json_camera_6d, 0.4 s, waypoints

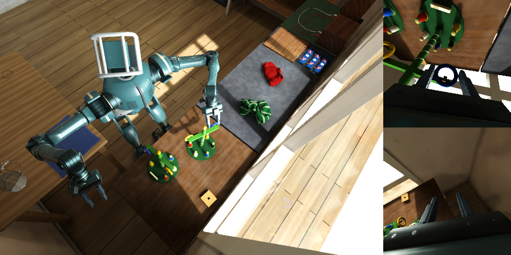R -373 291 835, 30 85 43, -87 43 -25, 44. L 130 -21 1255, 12 86 49, 87 -33 36, 57. Base. Camera 1322, 4 -43 -90
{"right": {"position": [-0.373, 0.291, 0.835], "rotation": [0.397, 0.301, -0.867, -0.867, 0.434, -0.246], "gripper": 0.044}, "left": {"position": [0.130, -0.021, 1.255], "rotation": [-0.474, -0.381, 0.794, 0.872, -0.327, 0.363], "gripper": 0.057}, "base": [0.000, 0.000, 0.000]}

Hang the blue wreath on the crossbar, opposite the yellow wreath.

{"right": {"position": [-0.373, 0.291, 0.835], "rotation": [0.397, 0.301, -0.867, -0.867, 0.434, -0.246], "gripper": 0.044}, "left": {"position": [0.132, -0.021, 1.258], "rotation": [-0.474, -0.381, 0.794, 0.872, -0.327, 0.363], "gripper": 0.047}, "base": [0.000, 0.000, 0.000]}
